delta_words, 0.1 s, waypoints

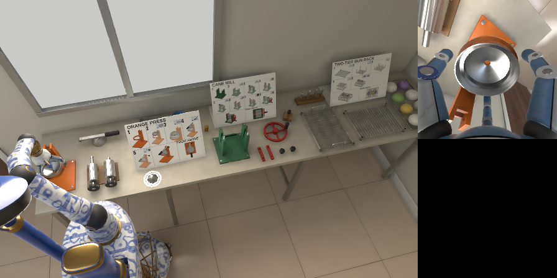R -846 1454 814, 1 100 1, -95 1 -31, 132, tips 0 -74 147, 64 37 147, -64 37 146. Base. Camera 1621, 0 83 57, 100 0 0

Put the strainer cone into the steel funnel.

R up 2 tipaway 0 close 1t500503500i498499500m502499500 B500500500
